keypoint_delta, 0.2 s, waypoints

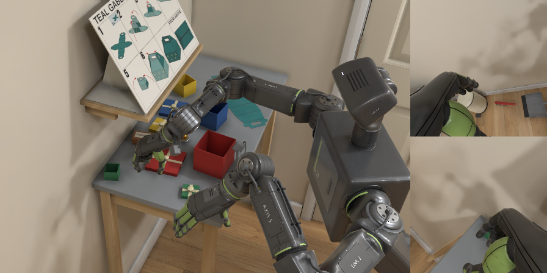R -121 1113 1142, -3 100 1, -100 -3 8, 32, tips 15 12 125, 15 74 126, 6 44 74, -10 41 66, -22 39 60. L 40 972 817, 0 100 0, 100 0 10, 96, tips 15 12 123, 21 -106 124, 4 -106 125, -13 -107 122, -28 -104 102. Base. Camera 2086, 3 65 76, 100 -5 0

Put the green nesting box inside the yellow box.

R489509513469501500497496510t500509500i500487500m500500500r500500500l500500500 L500500500
